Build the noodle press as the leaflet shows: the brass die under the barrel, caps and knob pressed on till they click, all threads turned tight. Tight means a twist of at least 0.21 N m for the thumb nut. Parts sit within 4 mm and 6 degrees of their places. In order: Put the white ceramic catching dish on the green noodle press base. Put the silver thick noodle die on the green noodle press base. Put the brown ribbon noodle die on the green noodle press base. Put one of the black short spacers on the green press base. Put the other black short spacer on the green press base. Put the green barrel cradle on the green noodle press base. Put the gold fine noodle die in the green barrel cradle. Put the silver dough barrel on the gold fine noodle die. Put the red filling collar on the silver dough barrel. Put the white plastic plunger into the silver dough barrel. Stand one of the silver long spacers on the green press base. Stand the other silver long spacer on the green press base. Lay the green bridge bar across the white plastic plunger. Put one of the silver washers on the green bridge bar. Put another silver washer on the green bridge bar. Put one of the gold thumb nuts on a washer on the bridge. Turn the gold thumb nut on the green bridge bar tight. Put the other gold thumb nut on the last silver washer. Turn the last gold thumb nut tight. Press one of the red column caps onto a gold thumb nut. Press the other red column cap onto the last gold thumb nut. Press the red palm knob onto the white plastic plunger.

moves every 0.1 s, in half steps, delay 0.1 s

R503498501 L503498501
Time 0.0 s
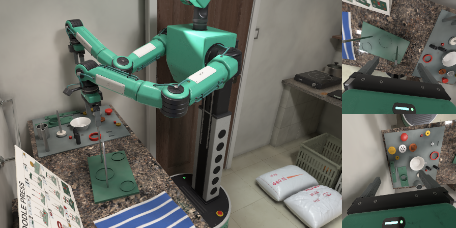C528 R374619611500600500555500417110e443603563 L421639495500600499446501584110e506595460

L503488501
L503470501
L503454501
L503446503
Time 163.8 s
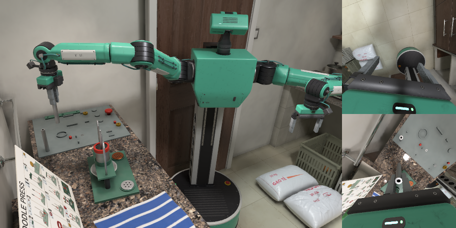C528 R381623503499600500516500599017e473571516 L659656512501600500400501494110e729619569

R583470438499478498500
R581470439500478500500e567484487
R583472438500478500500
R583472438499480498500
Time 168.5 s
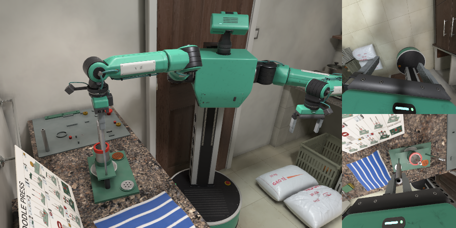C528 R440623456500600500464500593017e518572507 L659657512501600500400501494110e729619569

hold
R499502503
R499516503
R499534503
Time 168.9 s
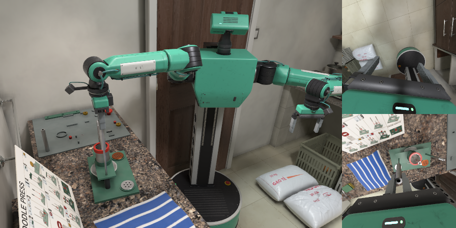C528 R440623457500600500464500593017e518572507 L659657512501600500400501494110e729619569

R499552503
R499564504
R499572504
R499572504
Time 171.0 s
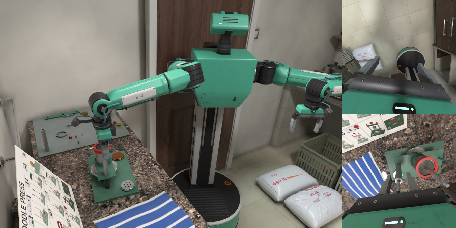C528 R440654456500600500464500593044e520586502 L659656512501600500400501494110e729619569

R499498503
R497482505
R497462505
R497440503
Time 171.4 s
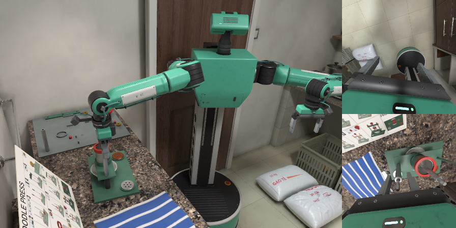C528 R440652457500600500464500593044e520586502 L659657512501600500400501494110e729619569

R495422504500502500500
R481414514500506500500
R466412525500510500500
R444436541500514500500
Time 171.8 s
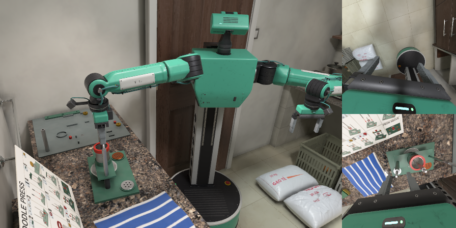C528 R437635458500600500467500594044e519579504 L659657512501600500400501494110e729619569

R425470555500520500500
R414502560500524500500
R412522561500524500500
R415534562500522500500e435508501
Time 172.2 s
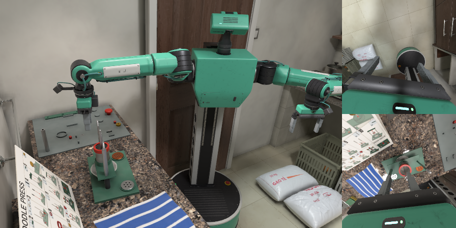C528 R421630470500600500482500598044e508575505 L659656512501600500400501494110e729619569

R417536562500522500500e434512502
R419534561500524500500
R419534561500524500500
R418536559500522500500
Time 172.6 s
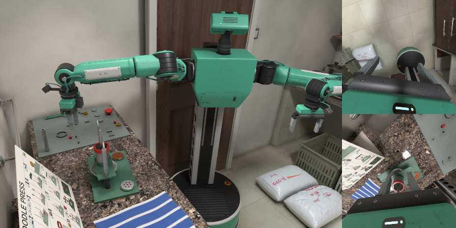C528 R403638482501600500499500600044e494578506 L659656512501600500400501494110e729619569

R416536560499522503500
R417536562499524503500
R419534563500524500500
R419534561500524500500
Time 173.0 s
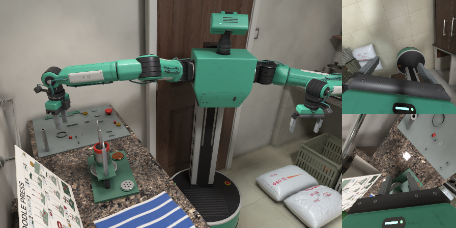C528 R385646495500600500517500599044e478583508 L659656512501600500400501494110e729619569

R418534559501522502500
R420536559501522502500
R422534558498522501500
R429530554498520501500
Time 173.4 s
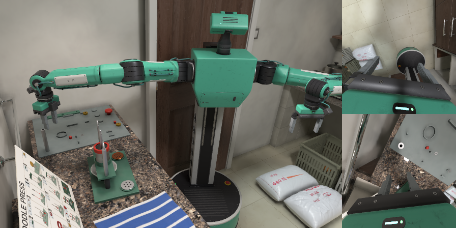C528 R367655507501600500534499594044e460590514 L659656512501600500400501494110e729619569

R440526548499518503500
R453518538501514502500
R468512525500510500500
R483506514
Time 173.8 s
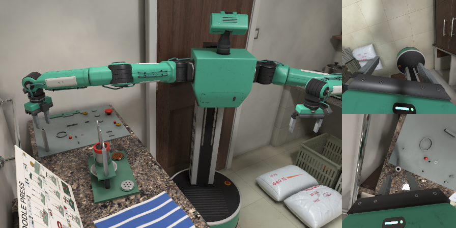C528 R354660516501600500545499589044e447596523 L659656512501600500400501494110e729619569

R496500508499502503500
R501496504
hold
hold
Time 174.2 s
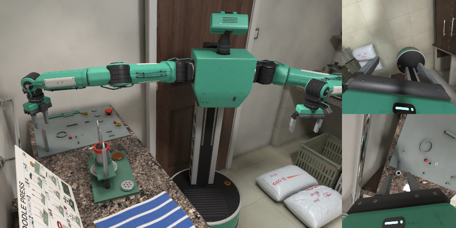C528 R352661517500600500547500588044e444597524 L659656512501600500400501494110e729619569

hold
R503498503
R505496503
R504496501
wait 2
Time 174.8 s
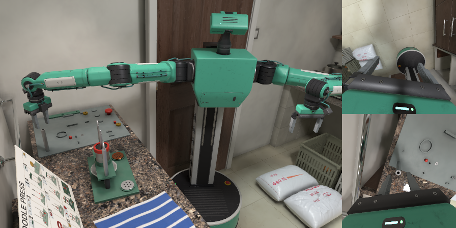C528 R353661517500600500547500588044e445597524 L659656512501600500400501494110e729619569

hold
R501512502
R500528500502500499500
R500540500
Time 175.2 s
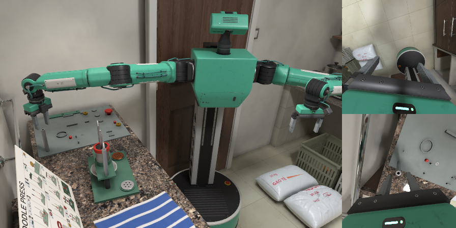C528 R353663517500600500547500588044e445597524 L659656512501600500400501494110e729619569

R501544502
R501538504
R503528501
R503514501
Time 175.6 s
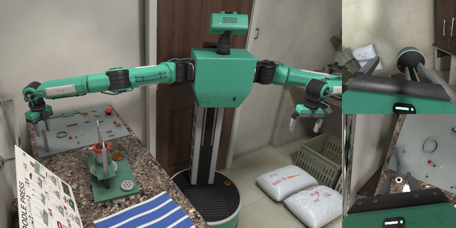C528 R352672517500600501547499588044e444603524 L659656512501600500400501494110e729619569

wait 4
R503496501500500500460
R503496501500500500460
R501496502500500500460
R501498504
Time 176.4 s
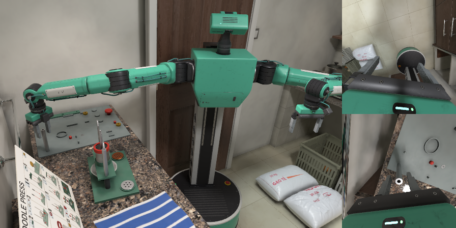C528 R352674517500600501547499588044e444604524 L659656512501600500400501494110e729619569

hold
R503498501500500500473
R503496501
hold
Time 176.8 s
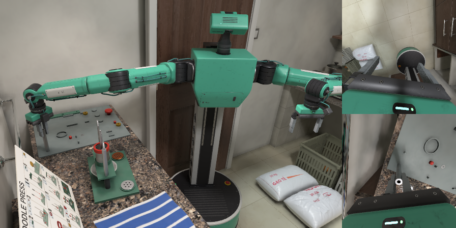C528 R352674517500600501547499588017e444604524 L659656512501600500400501494110e729619569

hold
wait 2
R501478502
R503456501
R506436500498498501500
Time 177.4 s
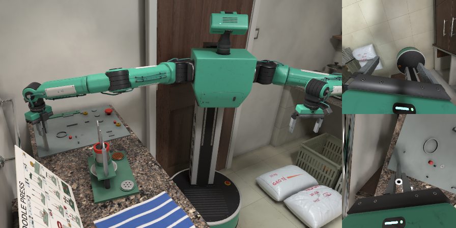C528 R352669517500600501547499588017e444602524 L659656512501600500400501494110e729619569

R515424500498496501500
R541422491500488500500
R568428483502478499500
R581432477502474499500
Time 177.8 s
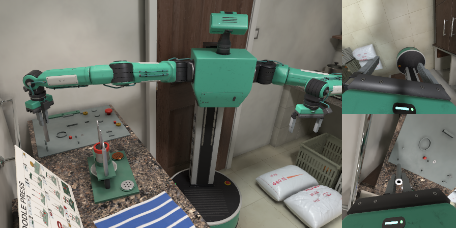C528 R360654515500600500538500592017e453591519 L659656512501600500400501494110e729619569

R583432476500472500500e578444467
R583434478499472498500e578446474
R584434480499472498500e579450477
R582436481502472499500e580456481
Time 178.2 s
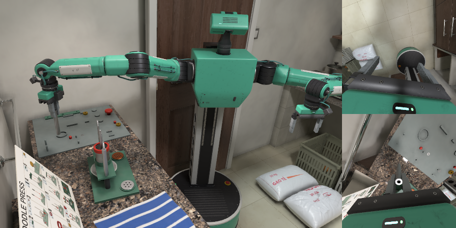C528 R376641510500600500521500598017e466582514 L659656512501600500400501494110e729619569

R583436478502472499500
R583436476501472497500
R583434476499472498500
R581436479499472498500
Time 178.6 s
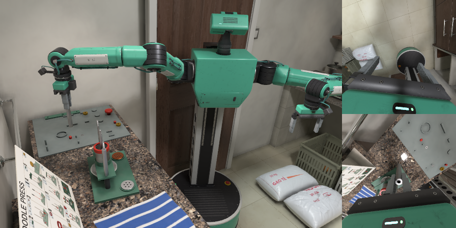C528 R394627505500600500500500600017e484572511 L659657512501600500400501494110e729619569

R583436478500472500500
R581438479502472499500
R581442479502472499500
R573454479499476498500
